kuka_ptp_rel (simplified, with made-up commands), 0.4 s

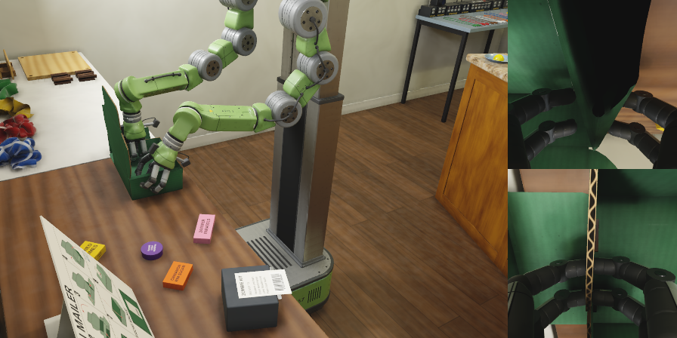R joints -12 -2 58 37 36 -112 -40, 530 -100 6, 0 0 -100, 2 100 0, 0, tips 18 -8 130, 18 5 130, -18 5 129, -18 -9 129. L joints -8 -23 50 72 18 -73 -66, 580 135 39, 60 -5 -80, 8 100 0, 32, tips 18 24 130, 18 -24 131, -18 -24 130, -18 24 130. Torso joints 731. Base. Camera 913 1332 800, -45 -74 -50, -87 50 3

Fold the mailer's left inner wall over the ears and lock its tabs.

R: PTP_REL {A1 0.03, A2 0.20, A3 -0.16, A4 -0.12, A5 -0.03, A6 0.08, A7 -0.07}
L: PTP_REL {A1 -0.42, A2 -3.80, A3 -2.61, A4 3.61, A5 -4.73, A6 9.25, A7 -0.62}
L: GRIP(29.4)
